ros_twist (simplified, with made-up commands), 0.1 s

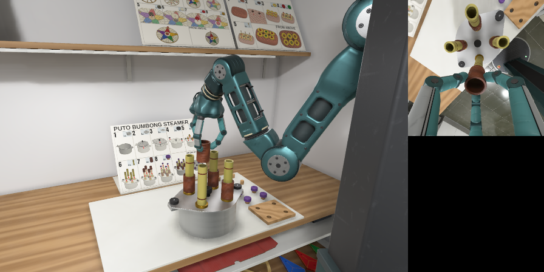R 295 317 316, 6 7 -100, -82 -57 -9, 34, tips 0 -26 151, 22 13 151, -21 12 152. Base. Camera -486 351 573, 96 -4 -28, -4 -100 2

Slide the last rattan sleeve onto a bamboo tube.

twist: {linear: {x: -0.003, y: 0.001, z: -0.020}, angular: {x: 0.00, y: 0.00, z: 0.00}}
gripper: {position: 0.019}
thumb: {thumb_x: 0.000, thumb_y: 0.010, thumb_z: 0.000}
index: {index_x: 0.000, index_y: -0.010, index_z: 0.000}
middle: {middle_x: 0.000, middle_y: -0.010, middle_z: 0.000}
cmd_vel: {linear: {x: 0.000, y: 0.000}, angular: {z: 0.00}}
